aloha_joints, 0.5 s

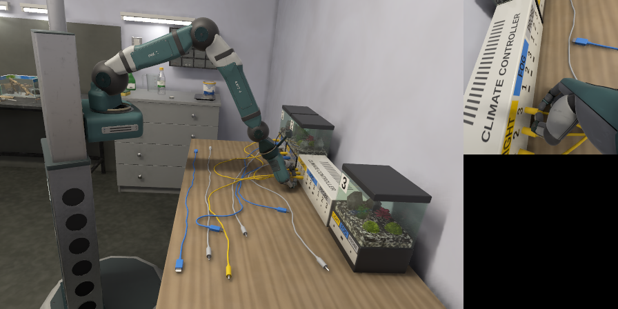R joints 36 56 95 -7 118, 609 -373 30, 87 2 -49, -38 -59 -71, 0, tips 16 34 107, 18 54 110, 7 45 62. Torso joints 659. Base. Camera -175 -1076 491, 53 77 -35, 83 -54 8
[0.631, 0.984, 1.662, -0.118, 2.061, 0.00, 0.016, 0.034, 0.107, 0.018, 0.054, 0.110, 0.007, 0.045, 0.062, 0.659, 0.000, 0.000, 0.000]

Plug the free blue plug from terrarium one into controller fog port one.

[0.637, 0.952, 1.701, -0.125, 2.054, 0.11, 0.017, 0.029, 0.106, 0.017, 0.066, 0.108, 0.007, 0.043, 0.071, 0.659, 0.000, 0.000, 0.000]
